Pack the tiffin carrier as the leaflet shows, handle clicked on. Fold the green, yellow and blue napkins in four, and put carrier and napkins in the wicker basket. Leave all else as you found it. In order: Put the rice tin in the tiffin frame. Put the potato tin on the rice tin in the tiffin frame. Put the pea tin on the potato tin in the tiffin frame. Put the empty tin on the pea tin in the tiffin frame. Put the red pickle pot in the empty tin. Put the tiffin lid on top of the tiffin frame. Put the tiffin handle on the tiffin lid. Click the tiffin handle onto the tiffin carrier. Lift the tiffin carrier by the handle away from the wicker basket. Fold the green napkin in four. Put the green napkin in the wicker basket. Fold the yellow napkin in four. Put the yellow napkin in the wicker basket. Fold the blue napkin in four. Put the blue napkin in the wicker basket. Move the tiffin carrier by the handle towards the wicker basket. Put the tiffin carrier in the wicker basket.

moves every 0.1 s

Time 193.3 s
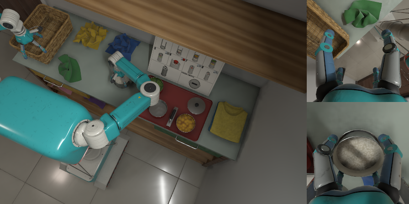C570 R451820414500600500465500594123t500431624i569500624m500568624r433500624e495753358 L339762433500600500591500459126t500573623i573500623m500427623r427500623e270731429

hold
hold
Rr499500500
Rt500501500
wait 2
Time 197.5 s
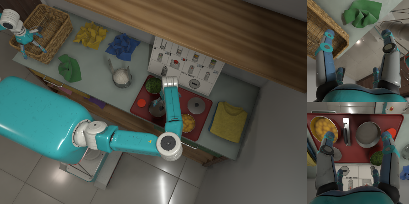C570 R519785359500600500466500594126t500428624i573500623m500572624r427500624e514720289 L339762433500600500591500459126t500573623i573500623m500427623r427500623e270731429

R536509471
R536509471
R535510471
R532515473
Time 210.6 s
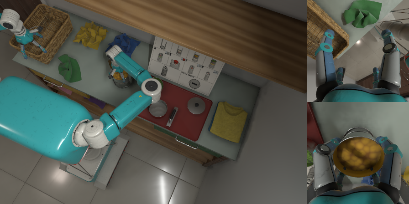C570 R451806413500600500466500594103t500443624i559500624m500559624r443500624e497746358 L339762433500600500591500459126t500573623i573500623m500427623r427500623e270731429

R500504500i469498499r532498497
R500504499i469498499r532498497
R499503499i469498499r532498497
R499502499i469498499r532498497
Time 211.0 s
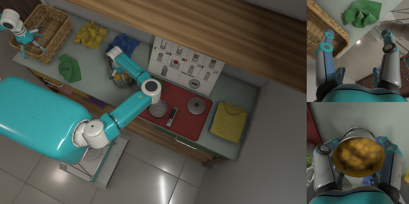C570 R451809414500600500465500594103t500443624i559500624m500559624r443500624e496747358 L339762433500600500591500459126t500573623i573500623m500427623r427500623e270731429

Ri469498499r532498497
Ri469498499r532498497
Ri469498499r532498497
Ri469498499r532498497
Rt500514500i477498500m500477500r524498499
Rt500505501i492499501m500492501r508499501
Rt500499500i501500500m500501500r499500500
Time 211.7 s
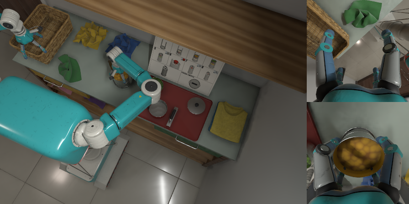C570 R451809414500600500465500594104t500442624i560500623m500560623r443500624e496748358 L339762433500600500591500459126t500573623i573500623m500427623r427500623e270731429

Rt500498500i502500500m500502500r498500500
Rt500497500i503500500m500503500r497500500
Rt500496500i504500500m500504500r496500500
R500499499t500487500i510500500m500510500r487500500
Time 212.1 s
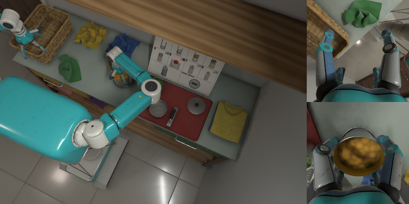C570 R451809414500600500465500594112t500438624i564500623m500564623r439500624e496747358 L339762433500600500591500459126t500573623i573500623m500427623r427500623e270731429

Ri509500500m500509500
hold
Ri502500500m500502500
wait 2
R499493500
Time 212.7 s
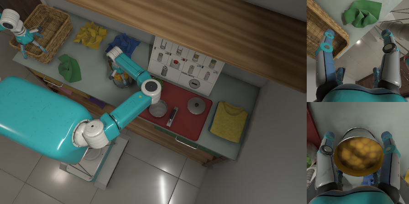C570 R451809414500600500465500594126t500427623i573500623m500573623r427500623e496748358 L339762433500600500591500459126t500573623i573500623m500427623r427500623e270731429

R499486499
R500478499
R500473499
R500466500
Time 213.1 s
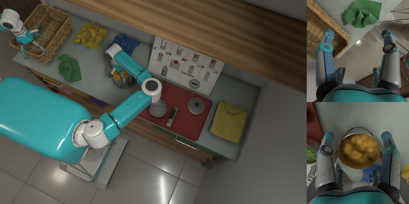C570 R451801414500600500465500594126t500427623i573500623m500573623r428500623e497744358 L339762433500600500591500459126t500573623i573500623m500427623r427500623e270731429

R499460500
R499457500500501501500e500475502
R500457499
R501458499
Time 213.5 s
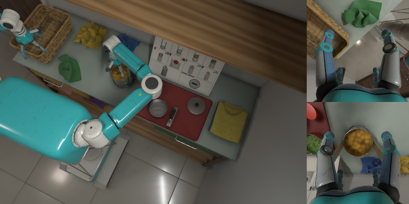C570 R451784414500600500466500594126t500427624i573500623m500573623r428500623e497734358 L339762433500600500591500459126t500573623i573500623m500427623r427500623e270731429

R502460499
R513472495
R526485490
R535494487
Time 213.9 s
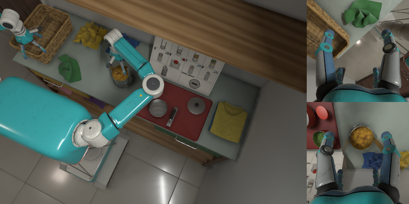C570 R457772412500600500466500594126t500427624i573500623m500573623r428500623e500728354 L338762433500600500591500459126t500573623i573500623m500427623r427500623e270731429

R538497486
R538498486
R536499487
R523499492
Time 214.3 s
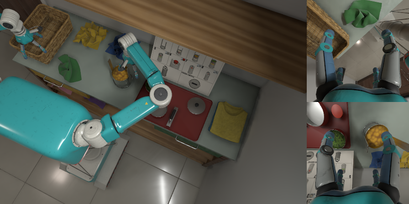C570 R473771406499600500465500594126t500427624i573500623m500573623r428500623e507728343 L339762433500600500591500459126t500573623i573500623m500427623r427500623e270731429

hold
hold
hold
R515505495
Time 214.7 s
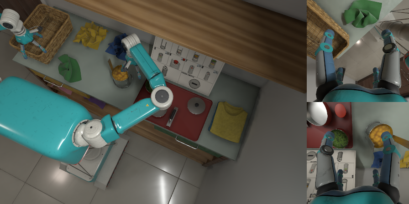C570 R475771405499600500465500594126t500427624i573500623m500573623r428500623e508728342 L339762433500600500591500459126t500573623i573500623m500427623r427500623e270731429

R530510490499500499500
R536513488
R534513489
R531515491
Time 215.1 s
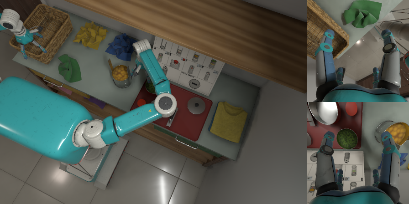C570 R489777401500600499465501594126t500427624i573500623m500573623r428500623e512730333 L339762433500600500591500459126t500573623i573500623m500427623r427500623e270731429

R527517492
R522521492
R517524494
R512529496
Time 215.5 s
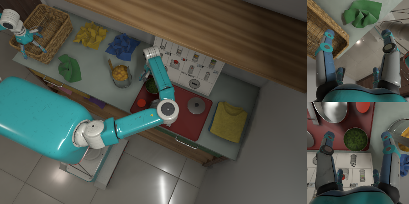C570 R499787398500600499466501594126t500427624i573500623m500573623r428500623e514734328 L339762433500600500591500459126t500573623i573500623m500427623r427500623e270731429

R508532497
R504535498
R501536499e499515502
R499534499e499512501
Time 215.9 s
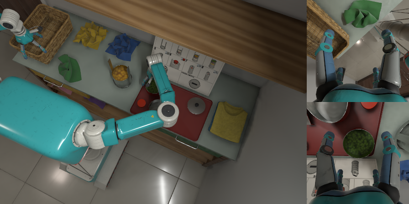C570 R501802398500600499466501594126t500427624i573500623m500573623r428500623e514741327 L339762433500600500591500459126t500573623i573500623m500427623r427500623e270731429

R499530499
R499526499
R500523500
R500519499
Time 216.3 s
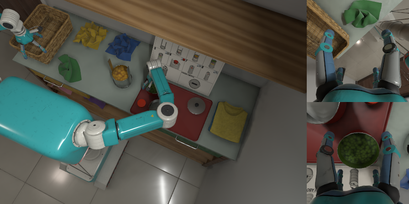C570 R501815398500600499466501594126t500427624i573500623m500573623r428500623e513746328 L339762433500600500591500459126t500573623i573500623m500427623r427500623e270731429

R500515499
R499511499
R499507499
R500503500
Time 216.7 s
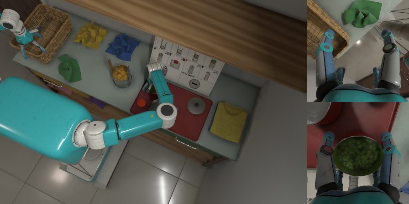C570 R501820398500600499466501594126t500427624i573500623m500573623r428500623e513749328 L339762433500600500591500459126t500573623i573500623m500427623r427500623e270731429

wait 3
Rt500505500i495500500m500495500r505500500
hold
hold
Rt500503499i496500499m500497499r503500499
Rt500503500i496500500m500496500r504500500
Rt500503500i496500500m500496500
Rt500503500i495500500m500495500r504500500
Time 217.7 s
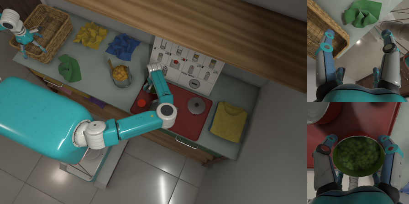C570 R501821398500600499466501594114t500436623i563500623m500563623r436500624e513749329 L339762433500600500591500459126t500573623i573500623m500427623r427500623e270731429

Rt500503500r504500500
Rt500503500i495500500m500496500r504500500
Rt500503500i501500500m500496500r504500500
Rt500503500m500496500r504500500
Rt500503500m500501500r499500500
Ri491500501m500493501r506500501
R499498499t500511501i479500501m500481501r518500501
Rt500519501i468500499m500468499r530500499
Rt500521501i468500499m500468498r531500498
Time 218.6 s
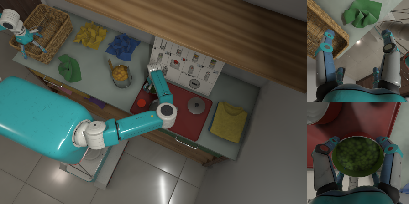C570 R501821398500600499466501594104t500440623i560500623m500558623r442500624e513749329 L339762433500600500591500459126t500573623i573500623m500427623r427500623e270731429

Ri469500499
hold
hold
R500493499
R500487499
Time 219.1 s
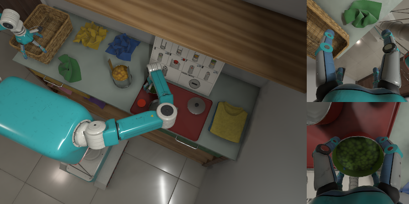C570 R501819397500600499466501594104t500441624i559500623m500558623r442500624e513749328 L339762433500600500591500459126t500573623i573500623m500427623r427500623e270731429

R500479500
R499473500
R499466499500499500500
R499462499
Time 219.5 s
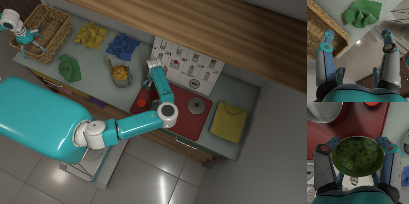C570 R501807398500600500465500594104t500441624i559500623m500558623r442500624e514744327 L339762433500600500591500459126t500573623i573500623m500427623r427500623e270731429

R498460499
R496460499501500500500
R495460498
R494461497
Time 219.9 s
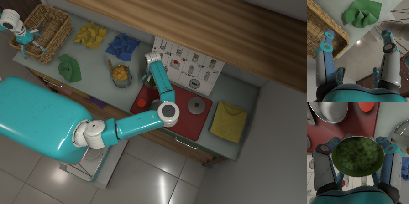C570 R499791397500600500465500594104t500441624i559500623m500558623r442500624e515737326 L339762433500600500591500459126t500573623i573500623m500427623r427500623e270731429

R493461497e500481500 Le501500500
R492461497e499481500
R490463498e498484503
R487467500m499469498
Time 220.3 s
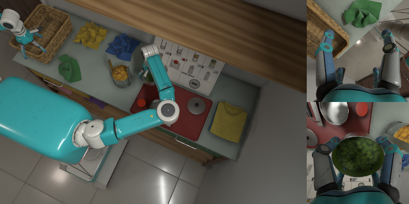C570 R495776396500600500465500594104t500441624i559500623m500558623r442500624e514729326 L339762433500600500591500459126t500573623i573500623m500427623r427500623e270731429

R484472502m499469498
R481476503m499469498
R478480505m498469498
R474484508m498469498
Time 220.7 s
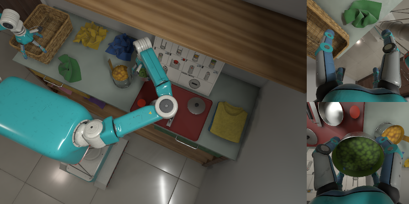C570 R487767398500600500465500594104t500441624i559500623m500558623r442500624e512726331 L339762433500600500591500459126t500573623i573500623m500427623r427500623e270731429

R470489510m498469498
R468493512m498469498
R466496513m498469498
R465498513m498469498
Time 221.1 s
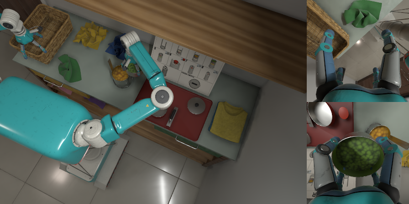C570 R473765404500600500465500594104t500441624i559500623m500558623r442500624e508725341 L339762433500600500591500459126t500573623i573500623m500427623r427500623e270731429

R464499513m498469498e485497525
R465498514m498469498
R468498512m498469498
R472499510m498469498
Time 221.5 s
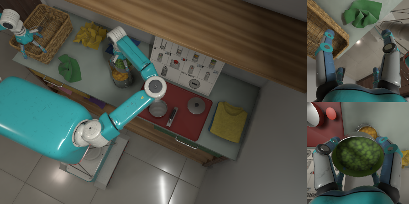C570 R459765410500600500465500594104t500441624i559500623m500558623r442500624e501725352 L339762433500600500591500459126t500573623i573500623m500427623r427500623e270731429

R477498508m498469498
R481498507m498469498
R486498505m498469498
R490498503m498469498
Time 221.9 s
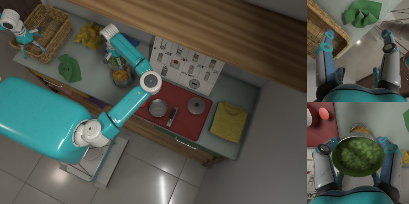C570 R451765414500600500465500594104t500441624i559500623m500558623r442500624e496725358 L339762433500600500591500459126t500573623i573500623m500427623r427500623e270731429

R495498501m497469498
Rm497469498
Rm497469498
Rm497469498
Rm497469498
R499499499m497469498
R499502498m497469498
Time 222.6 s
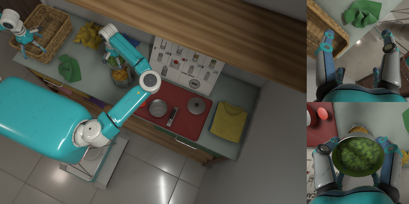C570 R451765414500600500465500594104t500441624i559500623m500558623r442500624e496725359 L339762433500600500591500459126t500573623i573500623m500427623r427500623e270731429

R499505498500501500500m497469498
R500506499i469501499m497469498
R500508499i469501499m497469498
R499511499i469501499m497469498
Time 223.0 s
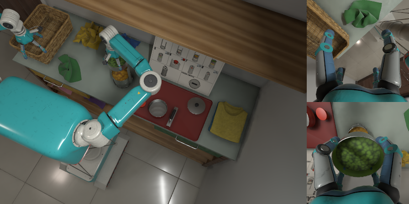C570 R451769414500600500466500594104t500441624i559500623m500558623r442500624e496727359 L339762433500600500591500459126t500573623i573500623m500427623r427500623e270731429

R499513499m497469498
R500515499i469501499m497469498
R500518499i469501499m496469498
R500520499i469501499m496469498r530501498
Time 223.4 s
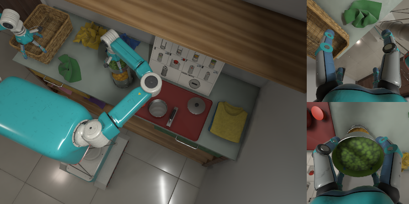C570 R451776414500600500465500594104t500441624i559500623m500558623r442500624e497731359 L339762433500600500591500459126t500573623i573500623m500427623r427500623e270731429

R499522499i469501499m496469498r530501498
R499523499i469501499m496469498r531501498
R499522499t499519500i469501499m496469498r531501498
R500519499t499519500i469501499m496469498r530501498
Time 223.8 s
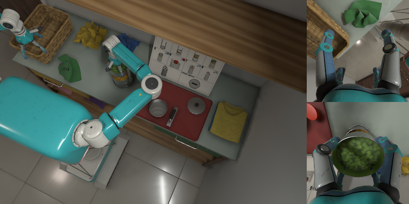C570 R450787414500600500466500594103t500441624i559500623m500558623r442500624e497737358 L339762433500600500591500459126t500573623i573500623m500427623r427500623e270731429

R500515499t499519500i469501499m496469498r530501498
R499512499t499519500i469501499m496469498r531501498e500504500
R499508499t499519500i469501499m496469498r531501498
R500505499t499519500i469501499m496469498r531501498
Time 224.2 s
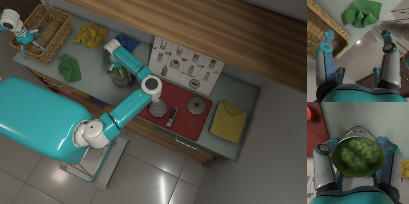C570 R450793414500600500466500594103t500441624i559500623m500558623r442500624e497739358 L339762433500600500591500459126t500573623i573500623m500427623r427500623e270731429

Rt499519500i469501499m496469498r531501498
Rt499519500i469501499m496469498r531501498
R500498499t499519500i469501499m496469498r531501498
Rt499519500i470501499m496469498r531501498
Rt499519500i470501499m496469498r531501498
R500500499i470501499m495469498r531501498
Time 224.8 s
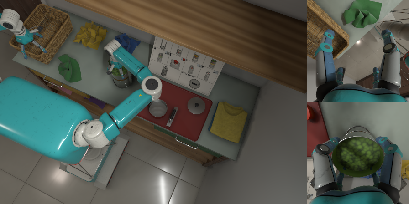C570 R451795414500600500466500594103t500441623i559500623m500558623r442500624e497740358 L339762433500600500591500459126t500573623i573500623m500427623r427500623e270731429

R500503499i470501499m495469498r531501498
R499505499i470501499m495469498r531501498
R499505499i470501499m495469498r531501498
R500503500501499500500i470501499m495469498r531501498
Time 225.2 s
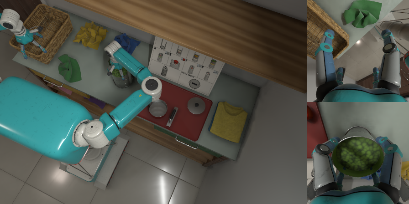C570 R451797414500600500466500594103t500441623i559500623m500558623r442500624e497741358 L339762433500600500591500459126t500573623i573500623m500427623r427500623e270731429

R500501500i470501499m495469498r531501498
Ri470501499m495468498r531501498
R499499499t499519501i470501499m495468498r531501498
Rt499519501i470501499m495469498r531501498
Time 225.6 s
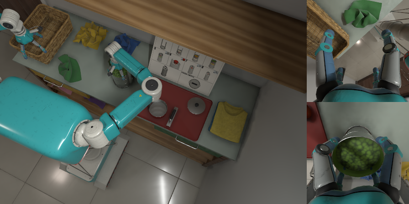C570 R451798414500600501465500594103t500441623i559500623m500558623r442500624e497742358 L339762433500600500591500459126t500573623i573500623m500427623r427500623e270731429

Rt499519500i470501499m495469498r531501498
Rt499515501i477501501m497476500r524501500
Rt500505501i492500501m499492501r508500501
Rt500499500i501500500m500501500r499500500
R500498499t500498500i502500500m500502500r498500500
Rt500497500i503500500m500503500r497500500
Rt500496500i504500500m500504500r496500500
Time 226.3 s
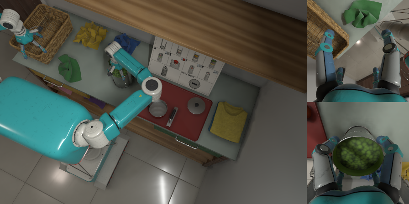C570 R451798414500600501465499594109t500438623i562500623m500561623r439500624e497742358 L339762433500600500591500459126t500573623i573500623m500427623r427500623e270731429

Rt500489500i511500500m500512500r488500500
hold
hold
hold
